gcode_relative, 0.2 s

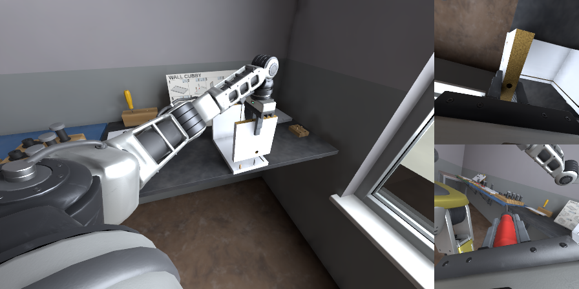R 181 41 892, -35 93 9, 80 25 54, 27. L 573 351 982, 0 1 -100, 41 91 1, 18. Base. Head 46 35. Camera 102 63 1298, 57 58 -58, 71 -70 0

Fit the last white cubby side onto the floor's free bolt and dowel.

T1 G91 G1 X0.0 Y0.0 Z0.0 A0.0 B0.0 C0.0 S16.7
T2 G91 G1 X-0.4 Y0.4 Z0.0 A0.0 B0.0 C0.0 S8.7
